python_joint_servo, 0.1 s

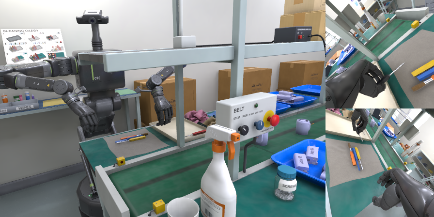R joints 90 64 -99 119 64 -46 29, 455 -202 103, 0 0 -100, 82 57 0, 40, tips 15 20 124, 21 74 125, 4 74 125, -12 75 122, -28 77 109. L joints 96 43 -111 109 45 -59 80, 518 152 75, 0 0 -100, -100 8 0, 12, tips 15 -32 124, 21 -59 125, 4 -58 125, -13 -56 122, -28 -56 109. Torso joints 246. Base. Camera 1483 -398 461, -83 48 -27, 51 86 -5
right.servo_j([1.571, 1.117, -1.728, 2.078, 1.117, -0.796, 0.515])
right.gripper.move(0.040)
right.move_thumb(0.015, 0.020, 0.124)
right.move_index(0.021, 0.074, 0.125)
right.move_middle(0.004, 0.074, 0.125)
right.move_ring(-0.012, 0.075, 0.122)
right.move_little(-0.028, 0.077, 0.109)
left.servo_j([1.679, 0.743, -1.936, 1.910, 0.791, -1.025, 1.395])
left.gripper.move(0.012)
left.move_thumb(0.015, -0.032, 0.124)
left.move_index(0.021, -0.059, 0.125)
left.move_middle(0.004, -0.058, 0.125)
left.move_ring(-0.013, -0.056, 0.122)
left.move_little(-0.028, -0.056, 0.109)
torso.move(0.246)
base.move(0.000, 0.000, 0.000)

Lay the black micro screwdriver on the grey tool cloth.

right.move_thumb(0.015, 0.019, 0.124)
left.servo_j([1.666, 0.639, -1.916, 1.921, 0.781, -1.086, 1.454])
left.gripper.move(0.000)
left.move_thumb(0.016, -0.048, 0.119)
left.move_index(0.020, -0.049, 0.121)
left.move_middle(0.004, -0.054, 0.123)
left.move_ring(-0.013, -0.053, 0.121)
